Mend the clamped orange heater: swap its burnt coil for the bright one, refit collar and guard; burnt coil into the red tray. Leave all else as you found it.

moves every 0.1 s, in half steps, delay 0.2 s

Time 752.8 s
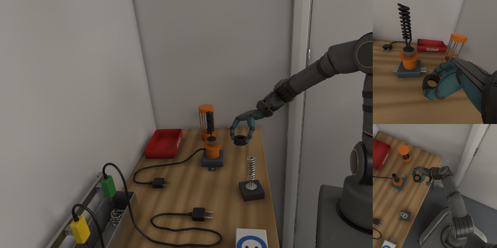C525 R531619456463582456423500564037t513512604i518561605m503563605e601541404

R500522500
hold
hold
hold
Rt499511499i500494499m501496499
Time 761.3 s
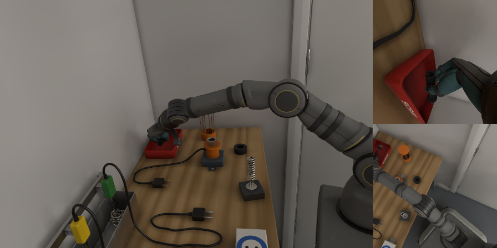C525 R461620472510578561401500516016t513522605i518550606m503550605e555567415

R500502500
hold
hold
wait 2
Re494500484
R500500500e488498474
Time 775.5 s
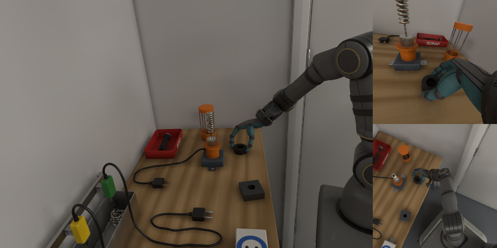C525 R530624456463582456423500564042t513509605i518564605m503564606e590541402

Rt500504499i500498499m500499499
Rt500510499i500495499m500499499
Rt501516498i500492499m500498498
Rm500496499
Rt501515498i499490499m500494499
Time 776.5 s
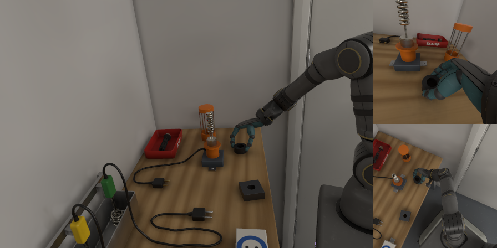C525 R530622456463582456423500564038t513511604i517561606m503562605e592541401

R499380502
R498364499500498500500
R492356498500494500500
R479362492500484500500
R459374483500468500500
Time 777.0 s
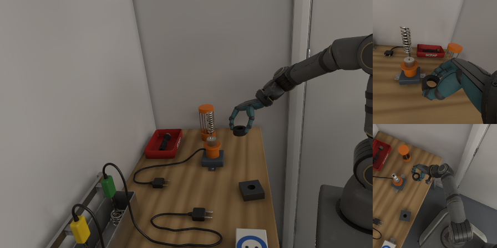C525 R530600456463582456423500564038t513511604i517561606m503562605e602539395

R438394475498456499500
R420414466498450499500
R413440462498456501500
R409466460499470502500
R420490465
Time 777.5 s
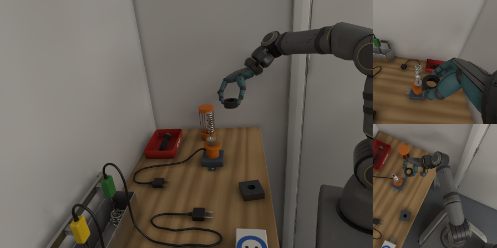C525 R520576452476582448410501543038t513511604i517561606m503562605e593540400

R435510471t500514498
R458524481
R478532490
R490530497
hold
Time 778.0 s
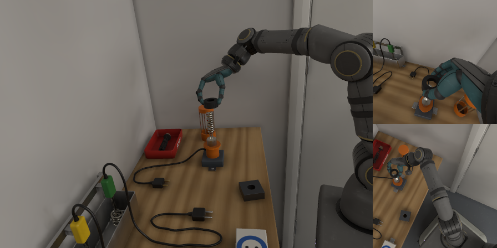C525 R506576445481582446406500534038t513511604i517561606m503562606e587542401

hold
hold
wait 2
R499504502
R499508502
R499512502
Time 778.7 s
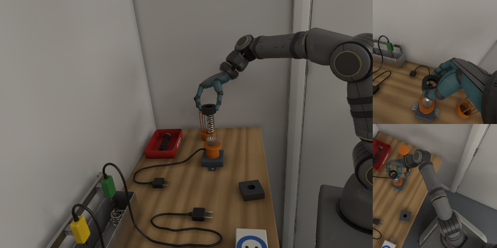C525 R505579445480582446406500534038t513511604i517561606m503562606e587542401

R499512502
R500512500
R500512500
R500512500
R499512502
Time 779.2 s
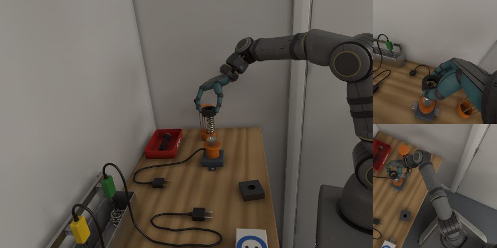C525 R505582445480582446406500534038t513511604i517561606m503562606e587542401

R499514502
R499514502
hold
hold
hold
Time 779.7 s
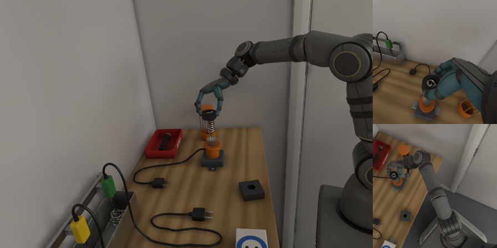C525 R505584445480582446406500534038t513511604i517561606m503562606e586542401

Rt499514498i500490497
hold
hold
R500514500
R500532500
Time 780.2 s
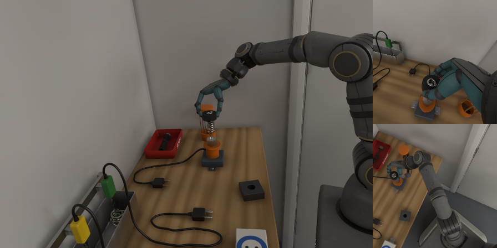C525 R505585445480582446406500534038t511511604i518561605m503562605e586542401

R500558500
R502574501
R501578502
R500572500t502515498
R500556500
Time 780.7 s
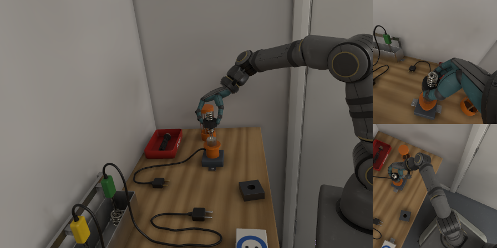C525 R506594445480582446406500534038t511511604i518560605m503562605e585543402

R500538500500502500500
R502524501500506500500
R502518501500512500500
R502510501500524500500
R502506501500534500500
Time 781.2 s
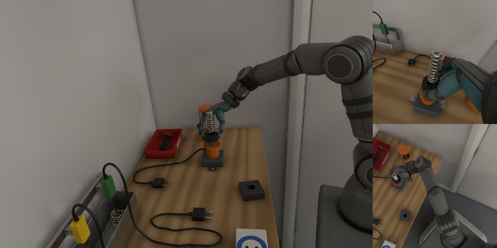C525 R506604445479582447407500536038t512511604i518561605m503562605e584543402

R504502501500542500500
R504502501500546500500
R504502501501544498500
R504502501500538500500
R502502501500524500500
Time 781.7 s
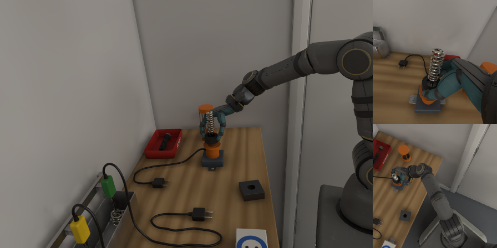C525 R506605445466582454419500558038t513511604i518561605m503561605e592540397

hold
hold
hold
hold
R500500500t500507499i499495499m501498499
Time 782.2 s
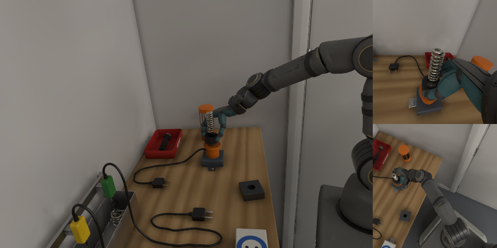C525 R506605445460582459428499569038t513511604i518561605m503562605e595540396

R500498500t500499500i500499500m500499500
Ri500501500m500501500
R502500501498502501500t500499500i500501500m500502500
R513506497490502508500t500498500i500502500m500502500
R526514496479502517500t500497500i500502500m500503500
R535516501471502525500t500497500i500506500m500507500
R541514509467502531500t499500500i499505500m500506499
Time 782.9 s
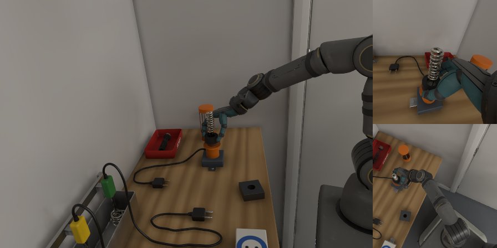C525 R507605445457578455428500570046t513508604i519567605m503567606e596540396

R543512516467502533500t500501500
R537508524467502533500i498496500
R501504542477502525500t500501500i498494500m500499500e437516535
R463502554i499494500m500498500e422524537
R445502529
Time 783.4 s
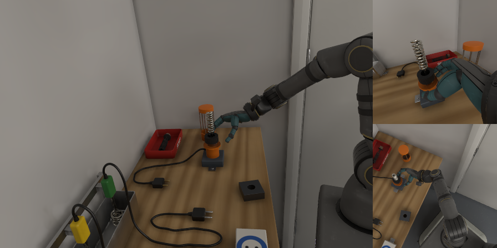C525 R514607448441555441429500571052t513508604i517572605m503572605e591541400

R450502493i501499500
R458500464
R455500453
R446500455t503507500
R449500460t503510500
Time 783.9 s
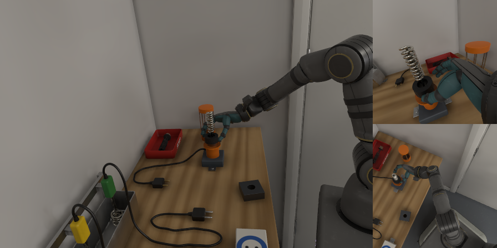C525 R504607448440553440429500570057t510500604i518570605m503571605e585543402

R488500451t503512500
R527500443t503512500
R550500468t502509500
R551500503t500500501
R544500536t499496500
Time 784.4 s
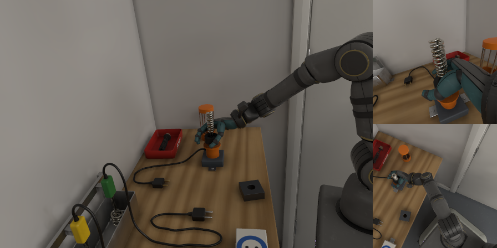C525 R503607437440553440430500571045t514513604i518570605m503571605e591540398

R544502547t498496500
R554500547m500495500
R551500542i498494501m500491500
R513500551i499491501m500490500
R470500558i499490500
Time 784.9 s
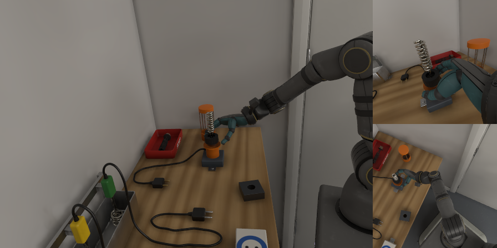C525 R512607445440553440429500571053t513509604i518576605m504573606e591541399

R447500536i500496500m500500499
R449500497i500501500m500502500
R457500466
R455500453i500502500
R444502452t504505501
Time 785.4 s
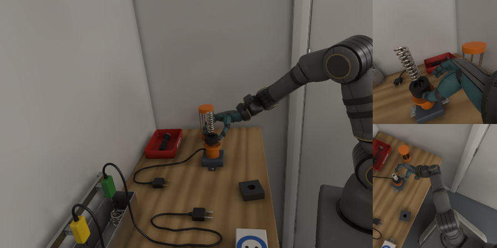C525 R506607450440553440429500571053t509504604i517569606m504570605e585543402

R447502457t504509501
R487500449t504511501
R530500442t502513501
R550500466t501510500
R550500505t499501500
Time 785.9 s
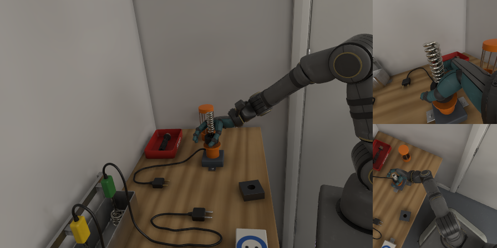C525 R501607439440553440429500571048t514509605i517570606m504570605e589541399

R542500536t498497500
R544502547t498496500
R554500547m499496499
R553500543t500498500i500494500m499492499
R513500551i500490500m499491498
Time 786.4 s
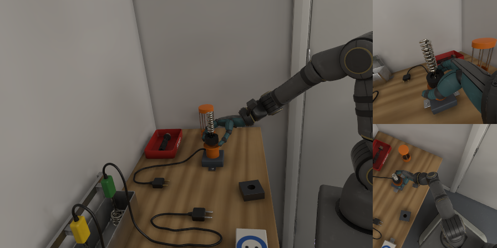C525 R510607444440553440429500571055t513510605i518577605m504577606e591541399

R470500558i500489500
R447502536i500496500m499500500
R449502497i500501500m500502501
R455498465i500503500
R455498453
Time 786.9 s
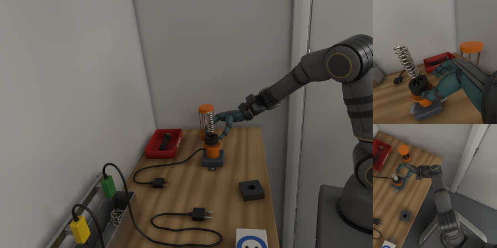C525 R507607452440553440429500571049t511506605i518568605m503569605e584543403

R446500455t503507500
R451502458t504512500
R489500449t504513500
R530500442t502512500
R552500466
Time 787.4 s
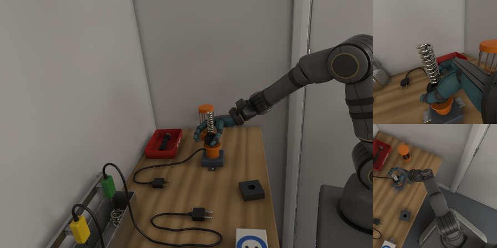C525 R499607442440553440429500571051t514506604i518570605m503570605e586542400

R550500505t499499500
R542500536t499496500
R543502549
R554500547m499495499
R555500541i499494501m499492499
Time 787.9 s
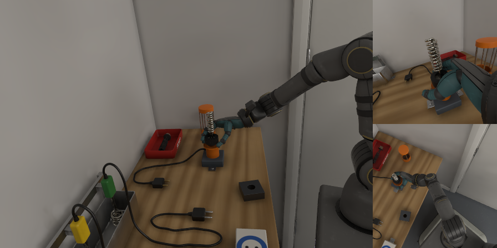C525 R508607441440553440429500570054t513509604i518575605m504577606e592540399

R530500537i499490501m499491499
R499500537i499489500m500495499
R482502530m501500500
Ri500500499
R494500507i500503500
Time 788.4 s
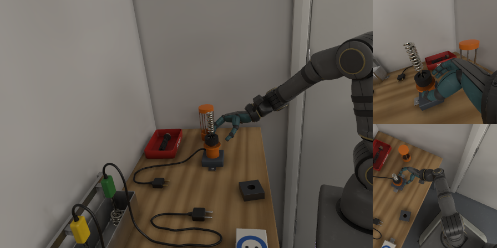C525 R513607450440553440429500571046t513509604i517567605m503568605e589542402

Rm500501500
hold
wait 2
R484500512e476508506
R470502521
R461502506
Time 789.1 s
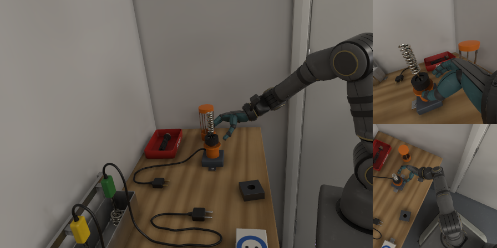C525 R512607451440553440429500571049t513509604i517570605m504570605e587542402

R461502482
R463498461
R455500451t501502501
R444502452
R445502457t504510501
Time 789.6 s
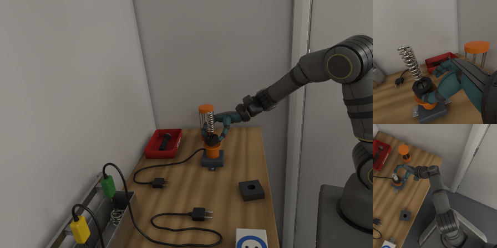C525 R505607448440553440429500570057t510501604i517570605m504570605e584543401

R489500449t503512501
R530500442t502513500
R552500466t501508500
R550500505t499500500
R542500536t499496500
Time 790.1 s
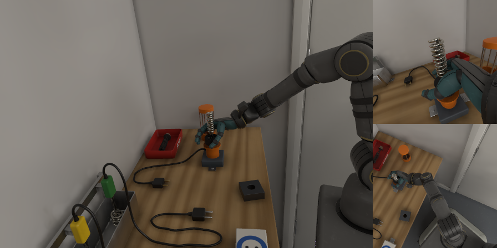C525 R503607437440553440429500571045t514513604i517570605m504570605e591540397

R543502549
R554500547
R553500543m499492499
R515500552i500490501m499491499
R470500560i500490500m499493499
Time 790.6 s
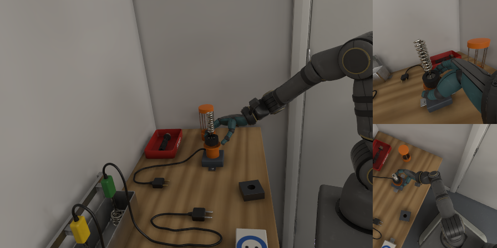C525 R512607445440553440429500571053t513509605i518577605m504573605e591541399

R445502535m500499500
R447502496i500501500m500502501
R458500464
R455498453t501502500
R446502455t503507501m500501500
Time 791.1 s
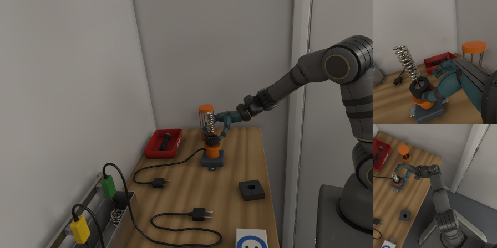C525 R506607450440553440429500571054t510503604i518569605m503569605e584543402

R449502460t503510501
R485500448t504512501
R527502439t503514501
R549500463t502511500
R551500503t500501500
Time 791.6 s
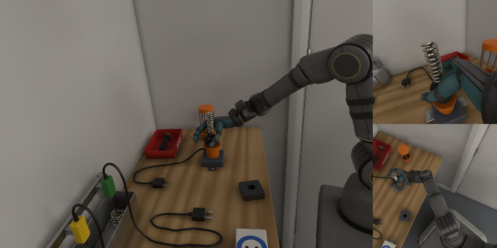C525 R501607439440553440429500571048t513510605i518570605m503570605e588541399

R544500536t499496500
R544502547
R555500552m499497499
R557500558501502498500m498493498
R526496575506496493500i496493500m498489497
